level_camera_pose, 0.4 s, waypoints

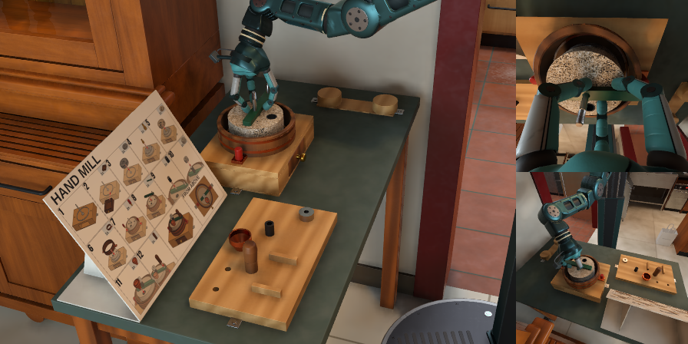R -56 838 1499, 6 100 -3, 77 -2 63, 37, tips 0 -26 152, 22 13 151, -24 14 152. Base. Camera 1785, -3 57 82, 100 6 0
R486709625506600497577498563037t500500500i500500500m500500500 B500500500

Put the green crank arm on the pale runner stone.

R486701623500600499577501564048t500495501i505503501m498501500
